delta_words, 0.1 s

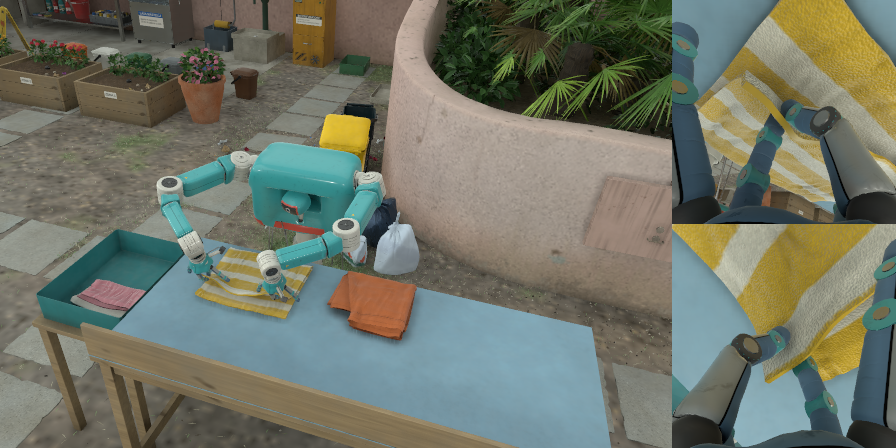R -418 1235 1523, 12 93 35, -27 37 -89, 0, tips 0 -3 124, 83 0 119, 0 9 126, -76 0 122. L -147 1238 1433, 10 93 36, -27 37 -89, 0, tips 0 6 125, 75 0 122, 0 -4 126, -75 0 122. Base. Camera 2095, 3 54 84, 100 -5 0

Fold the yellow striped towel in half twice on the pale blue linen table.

R left 1 down 3 near 3 tipaway 0t500526481i502500498m500462468r499500500 L down 2 near 4 tipaway 0t500473480i500500500m500537468r500500500 B500500500
